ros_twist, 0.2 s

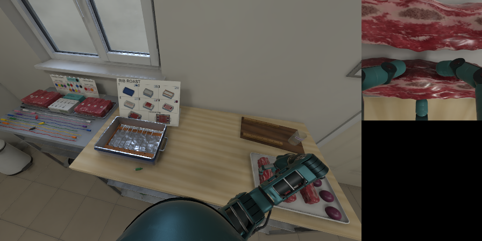R 352 -448 45, 2 12 -99, -75 65 7, 57, tips 0 -33 150, 26 15 149, -41 24 152. Base. Head 0 47. Camera 110 0 699, 68 0 -73, 0 -100 0

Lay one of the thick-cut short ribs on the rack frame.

twist: {linear: {x: 0.000, y: 0.000, z: 0.000}, angular: {x: 0.00, y: 0.00, z: 0.00}}
gripper: {position: 0.038}
thumb: {thumb_x: 0.000, thumb_y: -0.077, thumb_z: 0.033}
index: {index_x: 0.085, index_y: 0.048, index_z: 0.060}
middle: {middle_x: -0.077, middle_y: 0.046, middle_z: 0.053}
cmd_vel: {linear: {x: 0.000, y: 0.000}, angular: {z: 0.00}}
head: {pan: 0.00, tilt: 0.00}
